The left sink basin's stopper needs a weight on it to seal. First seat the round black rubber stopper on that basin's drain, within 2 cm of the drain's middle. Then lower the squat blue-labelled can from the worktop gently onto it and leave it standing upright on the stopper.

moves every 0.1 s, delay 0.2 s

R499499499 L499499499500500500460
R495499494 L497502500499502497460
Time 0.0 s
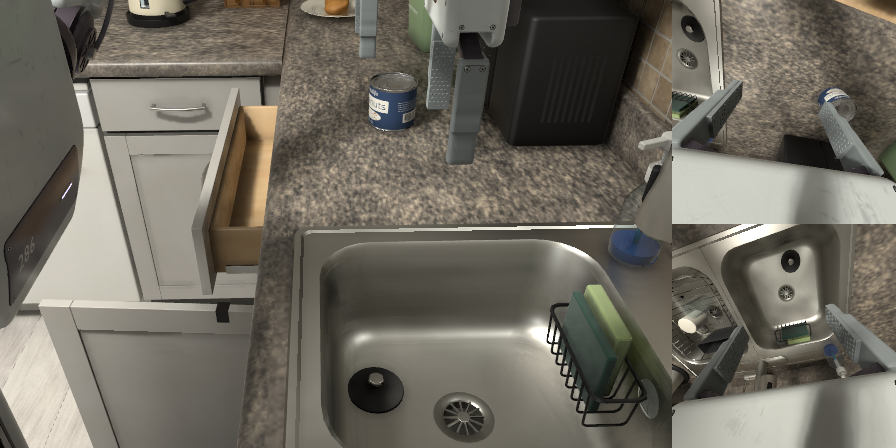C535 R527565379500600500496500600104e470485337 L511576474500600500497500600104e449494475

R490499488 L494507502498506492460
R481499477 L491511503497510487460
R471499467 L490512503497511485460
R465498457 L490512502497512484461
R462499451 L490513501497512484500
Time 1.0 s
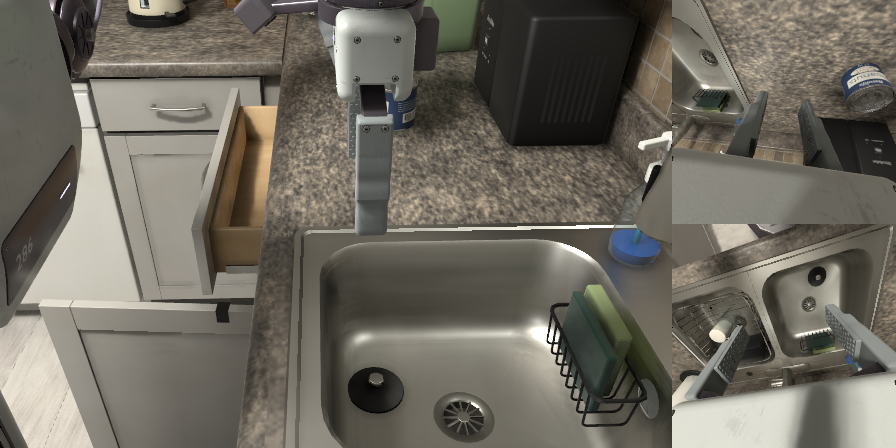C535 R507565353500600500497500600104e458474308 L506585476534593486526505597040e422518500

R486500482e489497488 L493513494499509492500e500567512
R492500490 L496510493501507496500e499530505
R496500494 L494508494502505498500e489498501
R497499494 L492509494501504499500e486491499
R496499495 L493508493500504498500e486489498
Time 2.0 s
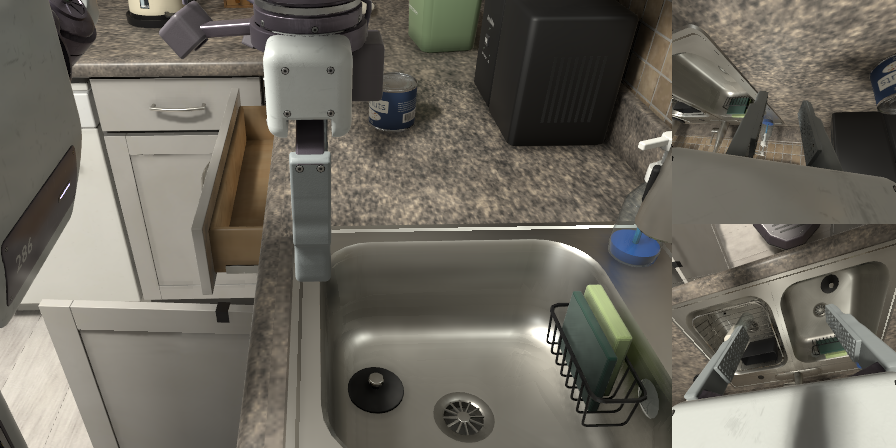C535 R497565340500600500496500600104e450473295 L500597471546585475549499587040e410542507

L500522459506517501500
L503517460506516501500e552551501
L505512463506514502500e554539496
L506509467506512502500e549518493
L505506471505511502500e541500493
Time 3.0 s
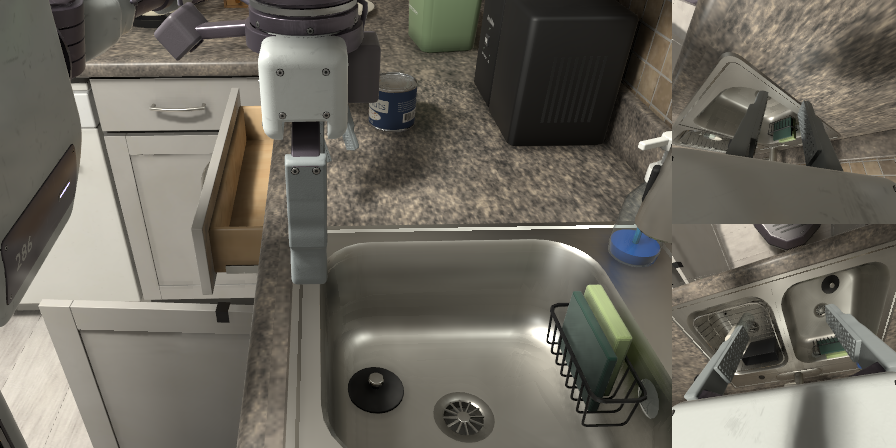C535 R496565339500600500497500600104e450473295 L503610442530592473581490559040e442556504

L510512452510517506500e564477460
L510512452510516506500e560474454
L510512450510515505500e557470446
L511513448510515506500e554467436
L512518448510515506500e549471429
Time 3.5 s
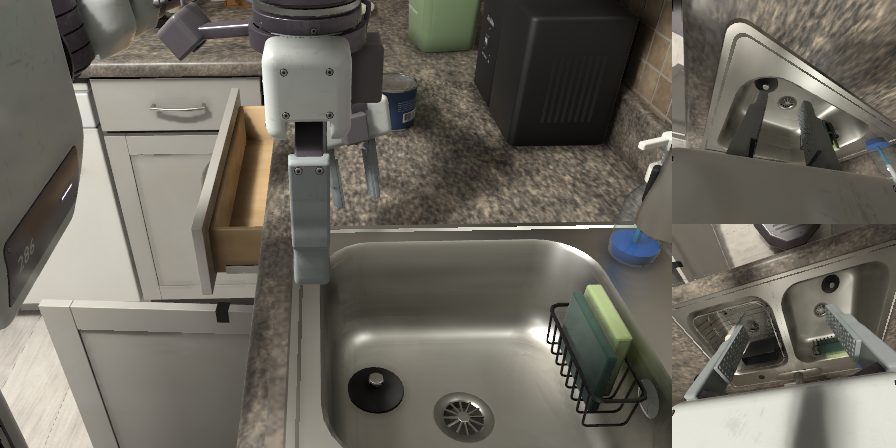C535 R497565339500600500497500600104e449473295 L509616419514597483594492532040e472546487

L512524449509514505500e542477425
L510533455508512504500e534491431
L509541463506509503500e528511440
L506550472505507503500e523530453
L504555482503505502500e517539466
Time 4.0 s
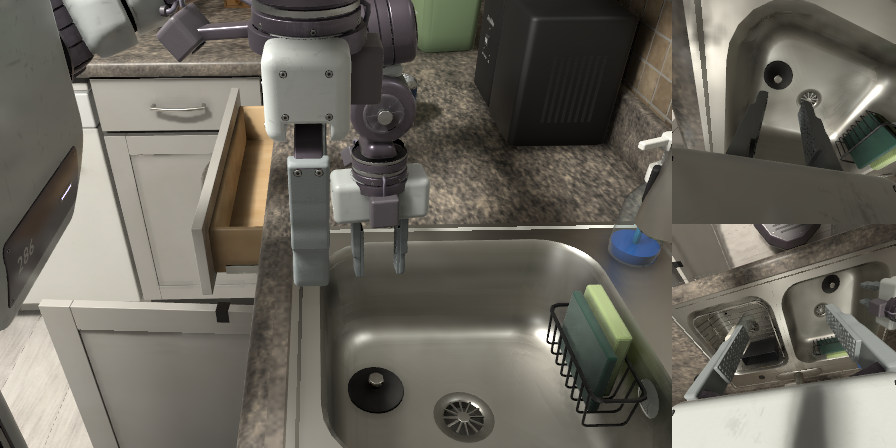C535 R497565339500600500496500600104e449473295 L515628396503600496600498509040e495533454

L501555490
L499548497
L498538500
L498526501
L498515500
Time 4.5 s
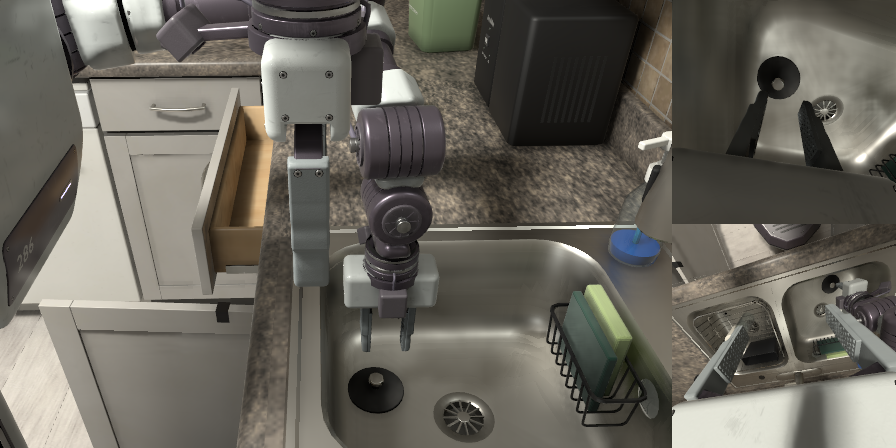C535 R497565339500600500496500600104e449472295 L517653389500600501600500503040e502549438

L498507500
hold
hold
hold
hold
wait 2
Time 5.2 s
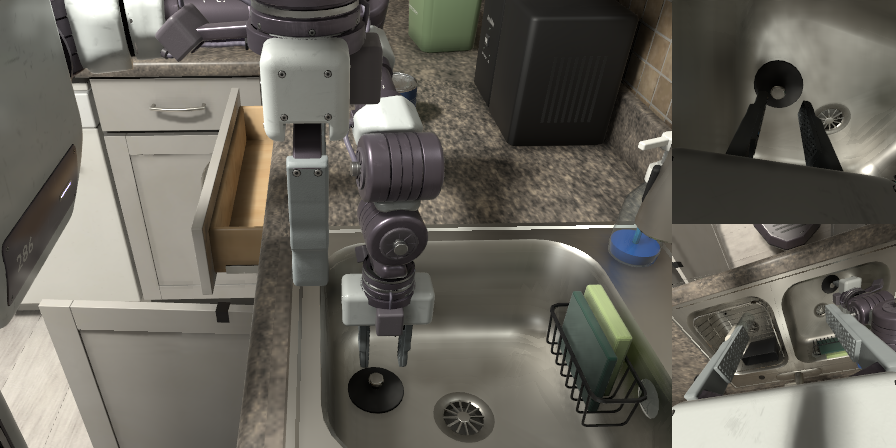C535 R496565339500600500496500600104e449472295 L517659389500600500600500503040e502555438

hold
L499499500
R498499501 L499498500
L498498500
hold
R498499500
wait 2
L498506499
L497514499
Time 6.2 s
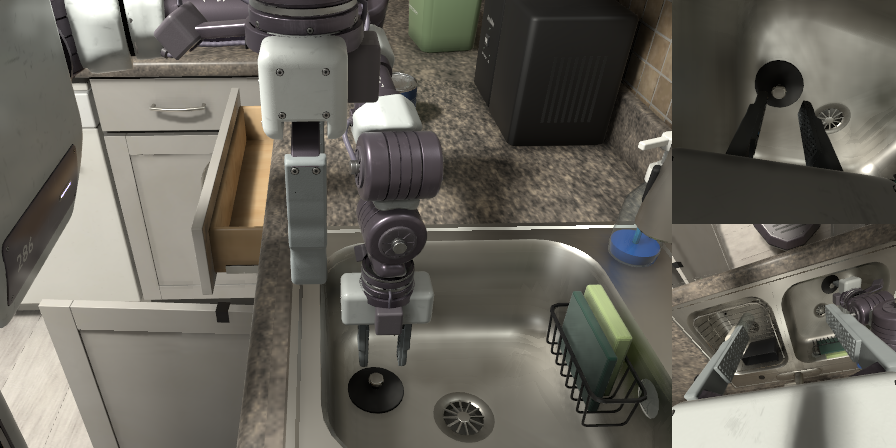C535 R496565339500600500496500600104e449472295 L517659389500600500600500503040e502555438

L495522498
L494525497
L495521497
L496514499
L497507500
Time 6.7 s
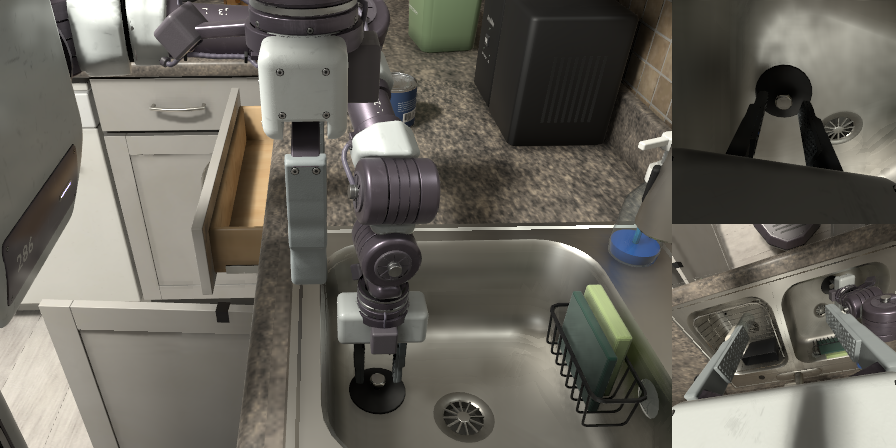C535 R496565339500600500496500600104e449472295 L515668388500600500600500503040e502561436

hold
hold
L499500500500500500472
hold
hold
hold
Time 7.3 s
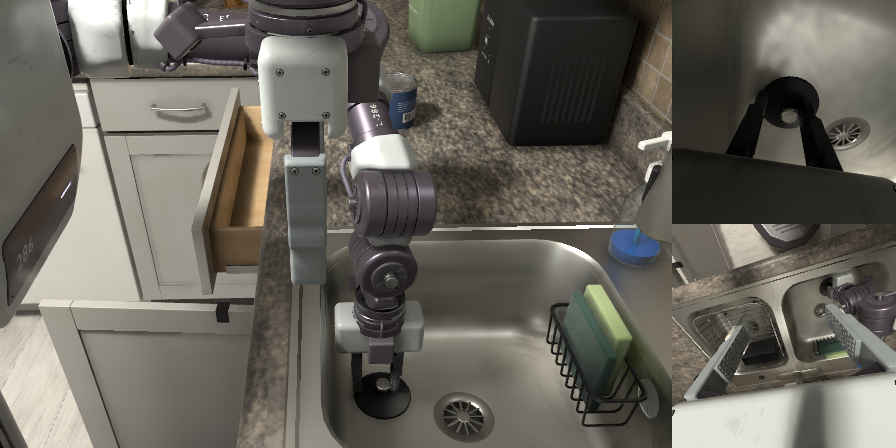C535 R496565339500600500496500600104e449472295 L515670388500600500600500503040e502564436

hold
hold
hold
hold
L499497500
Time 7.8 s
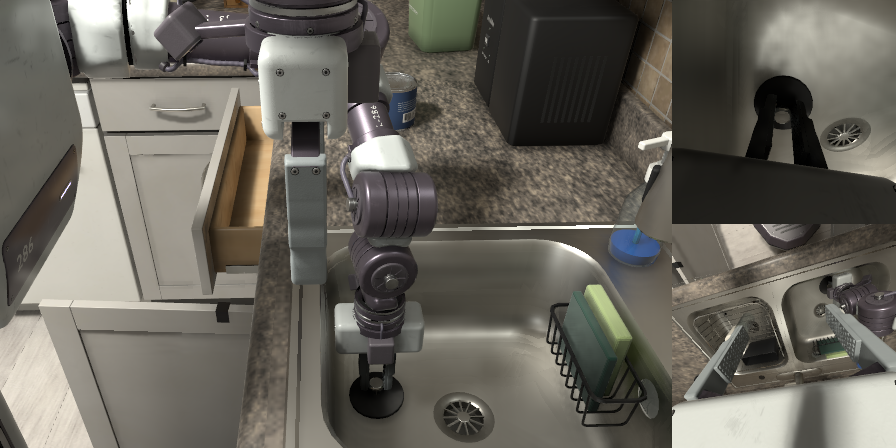C535 R496565339500600500496500600104e449472295 L515671388500600500600500503020e502564436

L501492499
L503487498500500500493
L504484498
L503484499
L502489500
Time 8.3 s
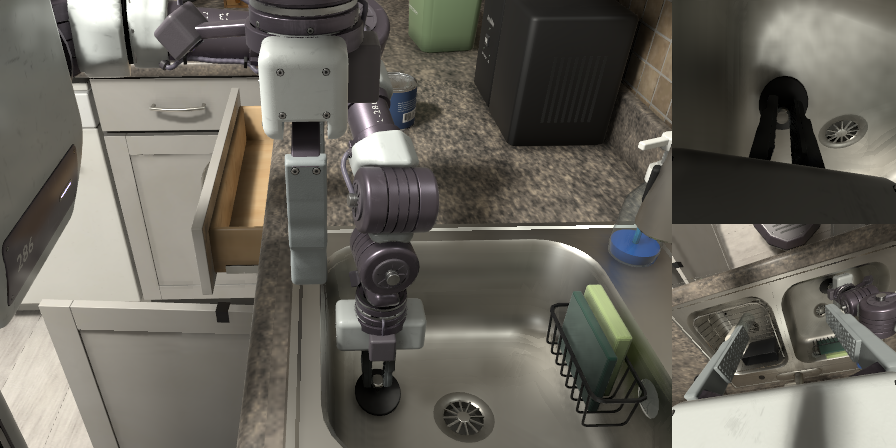C535 R496565339500600500496500600104e449472295 L515669388500600500600500504016e502562436

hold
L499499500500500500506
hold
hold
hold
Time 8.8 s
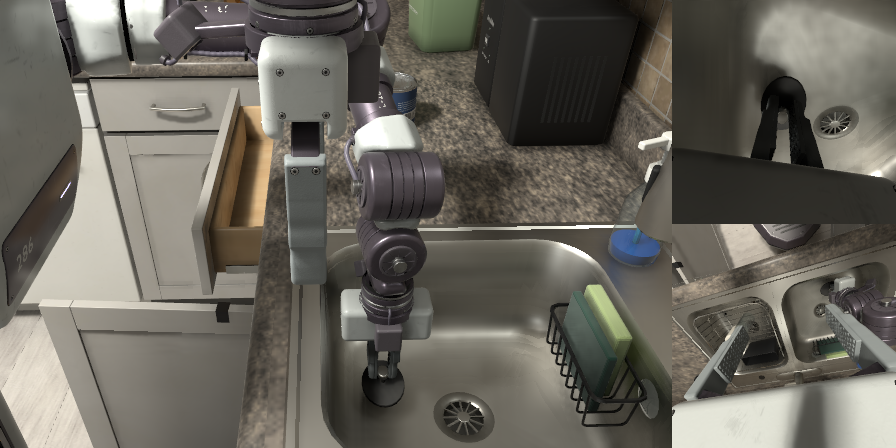C535 R496565339500600500496500600104e449472295 L517664387500600500600500503015e503559436

hold
L505499498
L513499495
L524499491
L532498488
L540497485
L541498484
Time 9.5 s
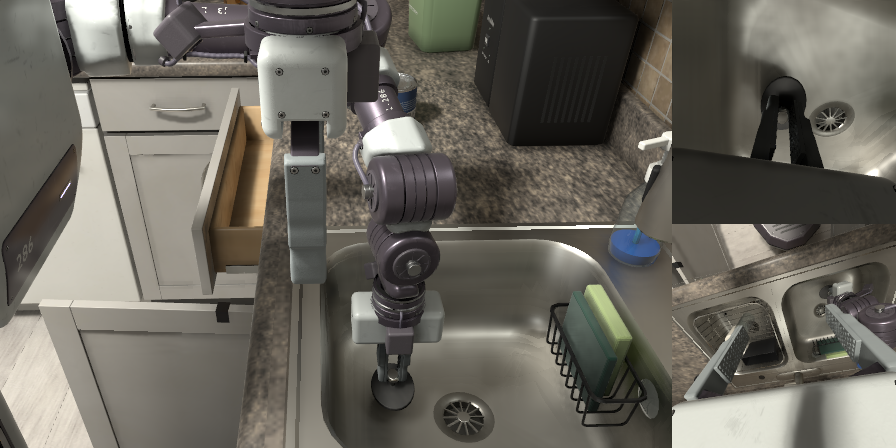C535 R496565339500600500496500600104e449472295 L521664386500600500600500503015e503560433

L537502486
L531506489
L522511493
L513515496
L505514499
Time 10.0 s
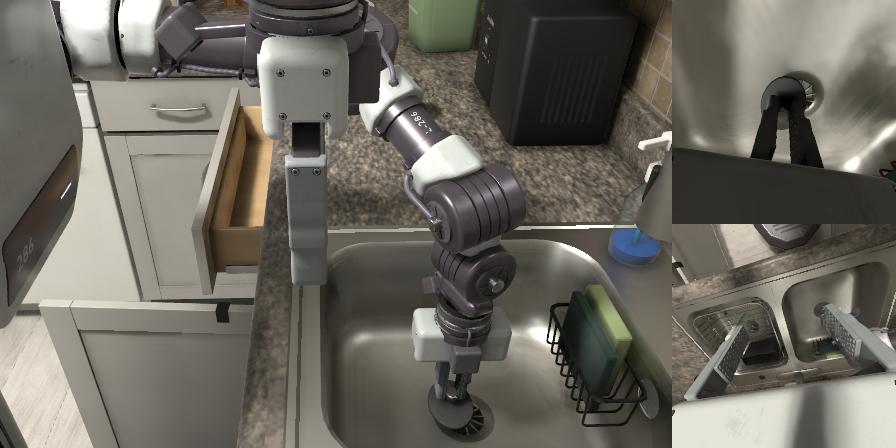C535 R496565339500600500496500600104e449472295 L540665379499600500600501503015e504562417

L501510500
hold
L499501501500500500517
hold
hold
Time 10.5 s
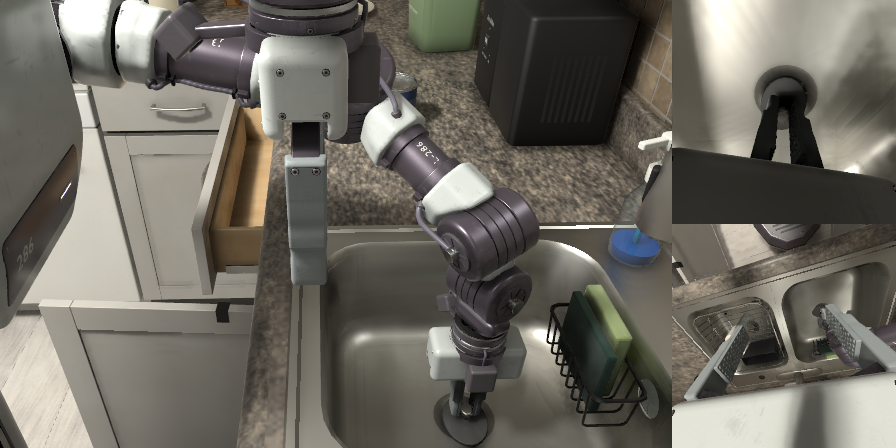C535 R496565339500600500496500600104e449472295 L544671377500600500600500503015e503567411

L498500500
hold
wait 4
L498499501
hold
L498499501
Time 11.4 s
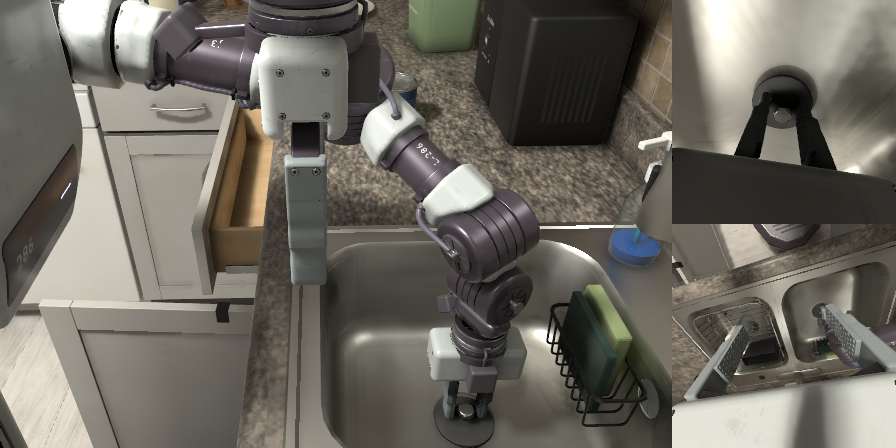C535 R496565339500600500496500600104e449472295 L544671377500600500600500503032e503568411

hold
hold
L498490501
L498480501
L499465504
L497456509500499500540e503466517
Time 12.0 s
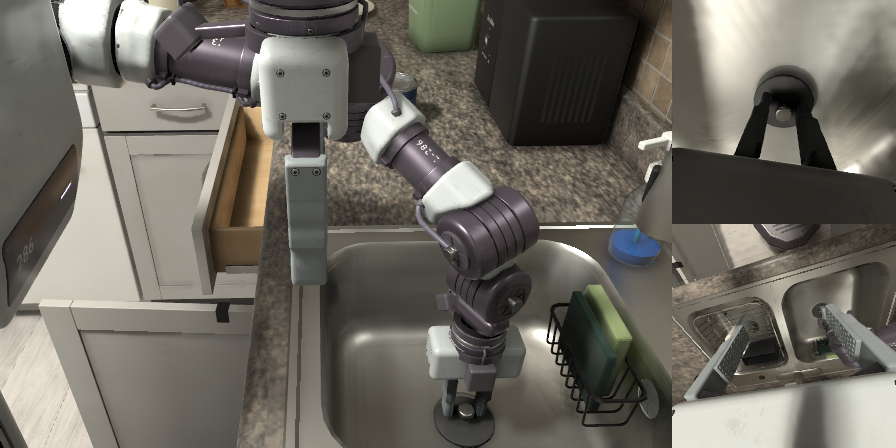C535 R496565339500600500496500600104e449472295 L543669377500600500600500503032e503567411

L496450520499497499540
L494451531499494499540
L494453539498491499540
L493457542498489499540
L493458543498487499540
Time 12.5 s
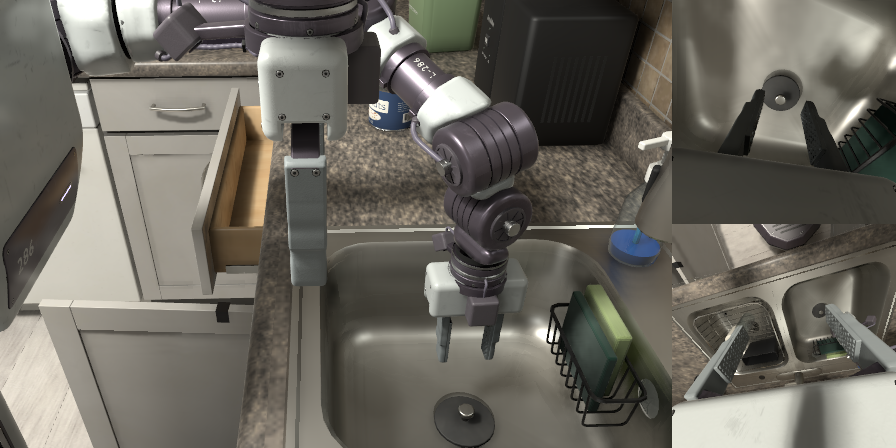C535 R496565339500600500496500600104e449473295 L542648386502600499600498509052e504551425

L493458543497486499538
L494457543497486499500e482474544
L494458544497485499500e479468539
L493459544497484498500e476470538
L493461545497483498500e474475537
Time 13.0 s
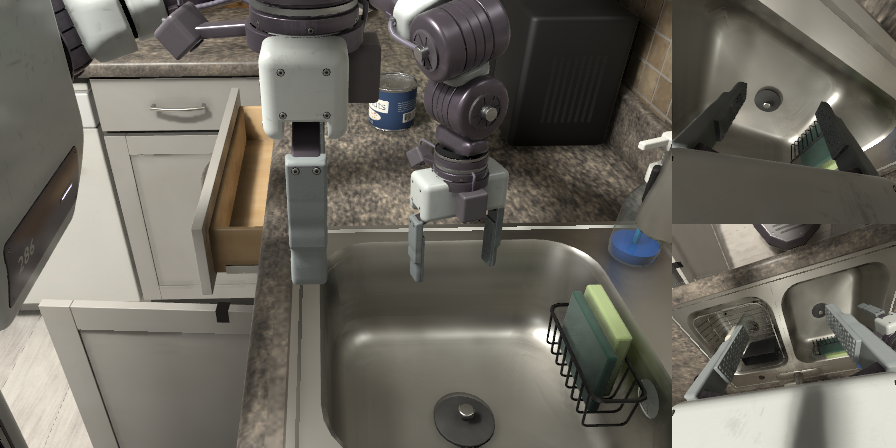C535 R496565339500600500496500600104e449473295 L540629405505600495596497528093e498538449

L493464547497483498500e472476535
L493467549497483498500e471480533
L493470551497483498500e470487533
L493473552497483498500e470494533
L493477554497483498500e470496530
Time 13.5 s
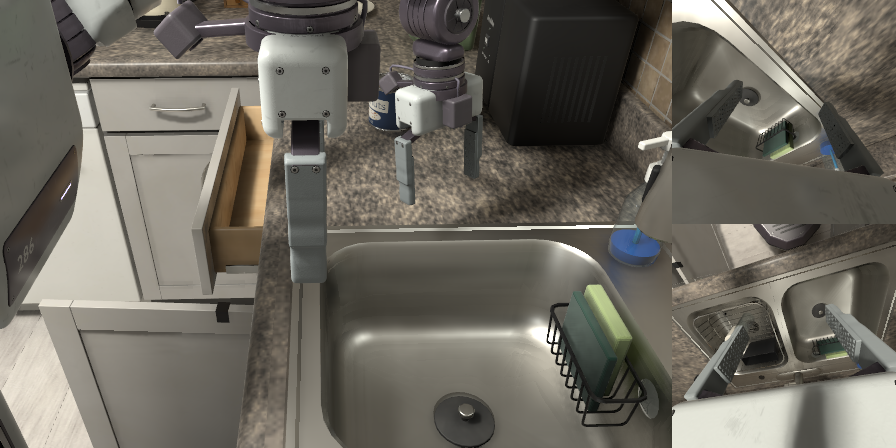C535 R496565339500600500496500600104e449473295 L537609430511599492582496556104e483525469

L492480555497483498500e469492526
L491484557498483498500e469495524
L492485557498483498500e472499522
L492490557498484498500e475506521
L493493558498485498500e477508519
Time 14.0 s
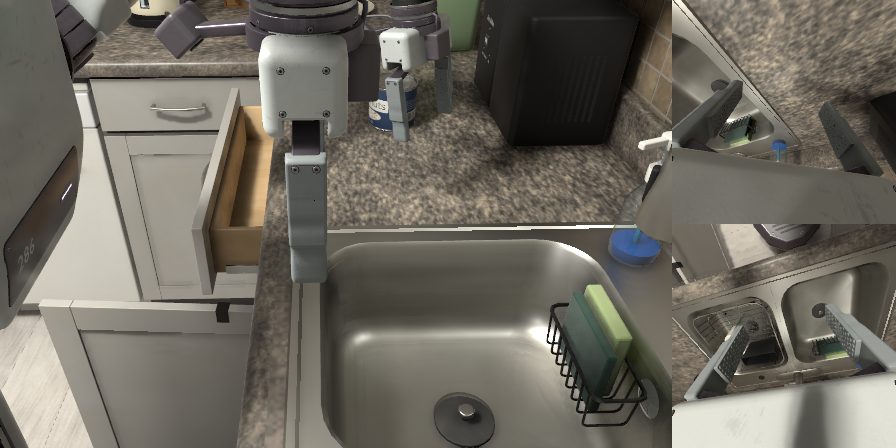C535 R496565339500600500496500600104e449473295 L533600457517598491563497578104e467521484

L492497558498486498500e480509516
L492499558498487498500e483510514
L491501558498488498500e486509511
L491503559499489499500e490509508
L491505559500491499500e497506504
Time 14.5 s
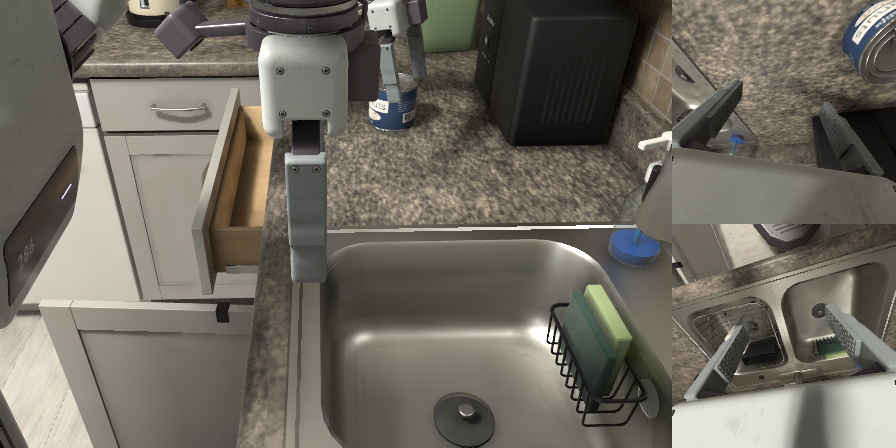C535 R496565339500600500496500600104e449473295 L530598486522597491542499591104e455525494

L492504556500493499500e502508502
L493504549e508506498
L493503541
L495502530
L497500519
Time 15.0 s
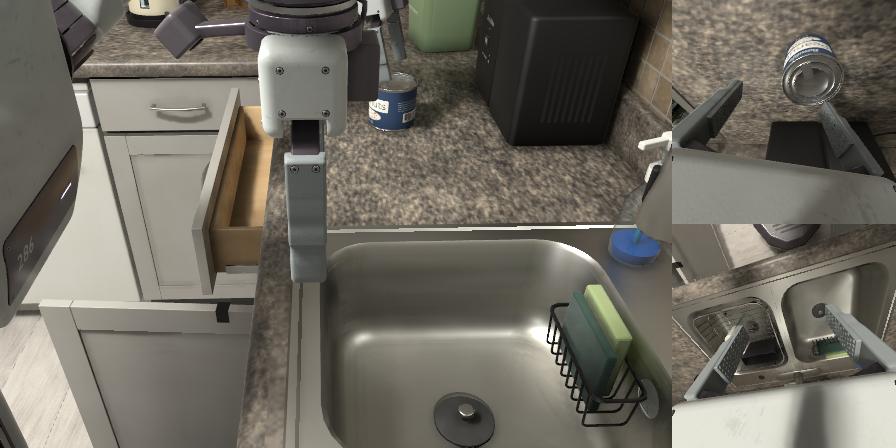C535 R496565340500600500496500600104e449473295 L526600513525597491531501595104e452529496

L498499508
L499499502
hold
hold
hold
hold
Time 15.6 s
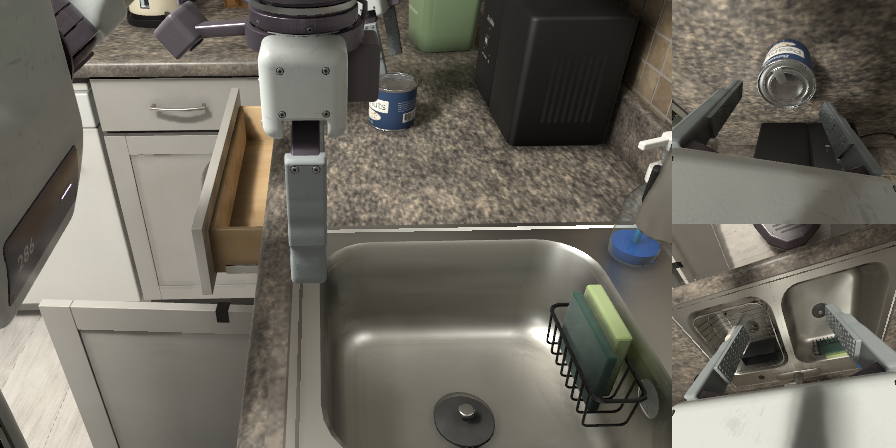C535 R496565339500600500496500600104e449473295 L526601521525597492531500595104e456529495

hold
L499498496
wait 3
L500506498
L501514498
L504526497
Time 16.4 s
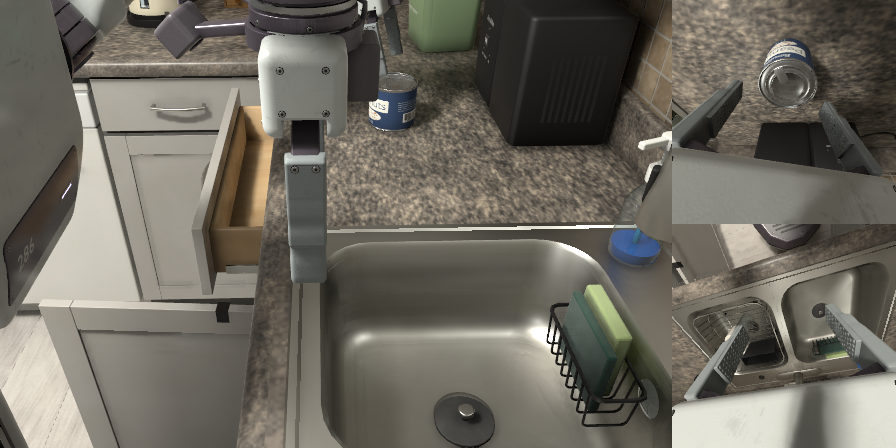C535 R496565339500600500496500600104e449473295 L526601520525597492531500595104e456529495

L506534497
L505536498
L504532498
L503522498
L502514498
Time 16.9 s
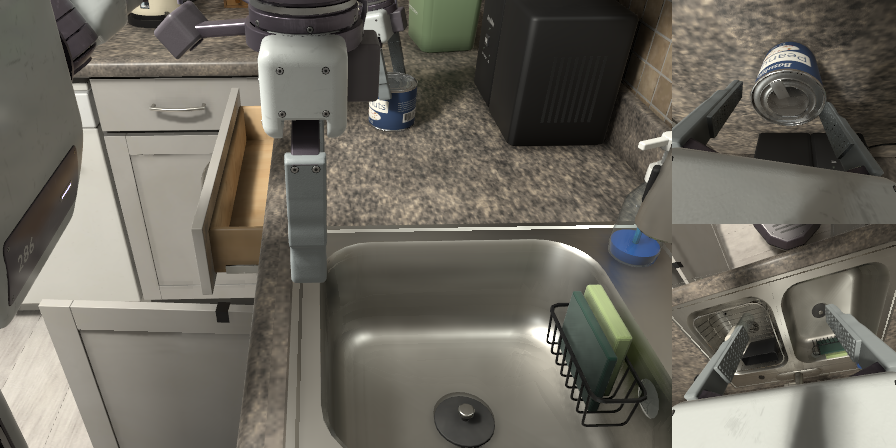C535 R496565339500600500496500600104e449473295 L528612519524597492531500595104e457536496

L501506498
hold
hold
L498498499500500500479
hold
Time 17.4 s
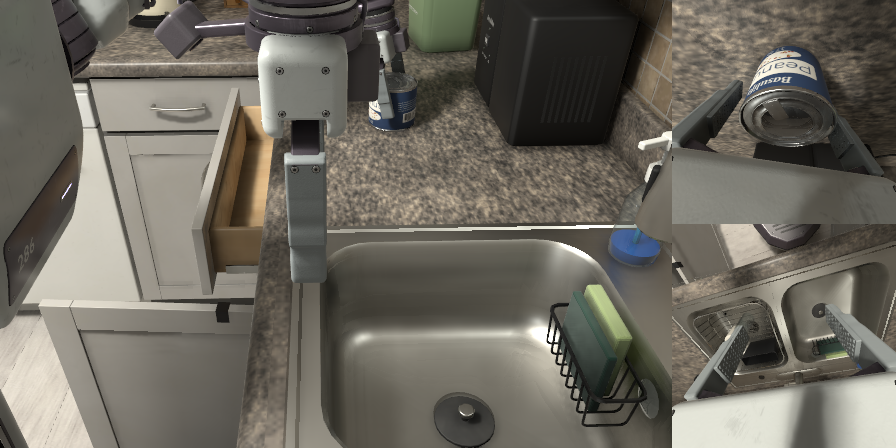C535 R496565339500600500496500600104e449473295 L530621519524597492531500595104e458540496

hold
hold
hold
hold
hold
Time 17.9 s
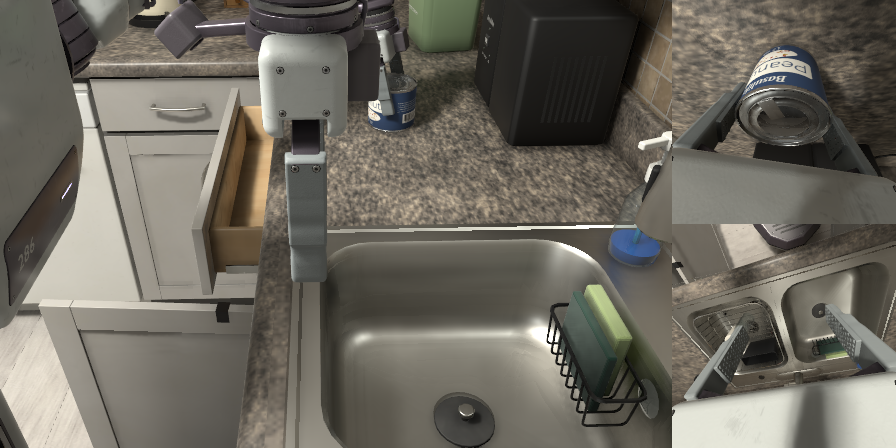C535 R496565340500600500496500600104e449473295 L529621519524597492531500595090e458540496

L499499498500500500490
L499498498
L499494498
L499489498
L499480498
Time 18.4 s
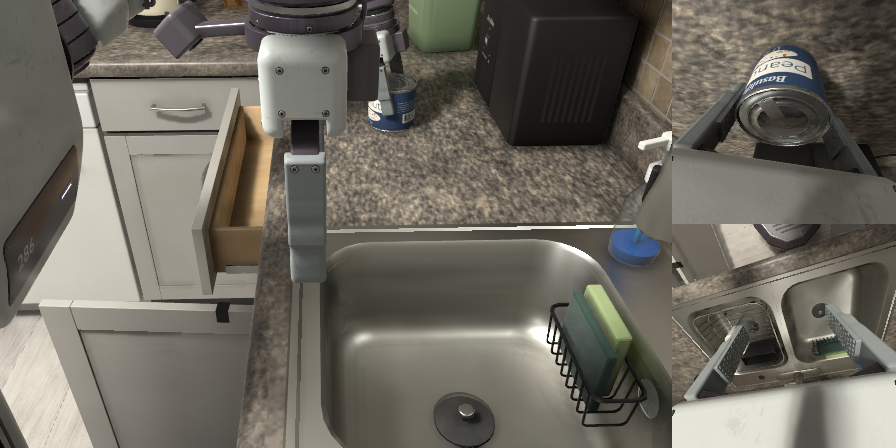C535 R496565339500600500496500600104e449473295 L529621519524597492531500595089e459540496

L498474498
L498473498
L498479498
L498488498
L499494499
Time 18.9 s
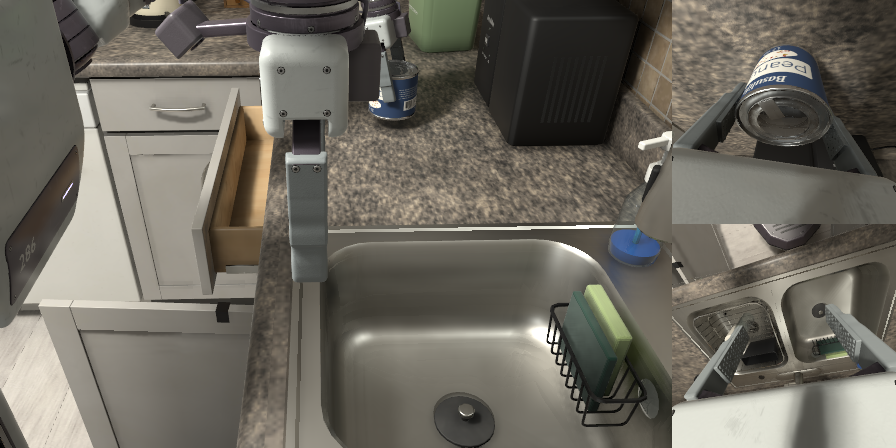C535 R496565339500600500496500600104e449473295 L530613519524597492531500595089e459536495

hold
hold
hold
hold
L498497498
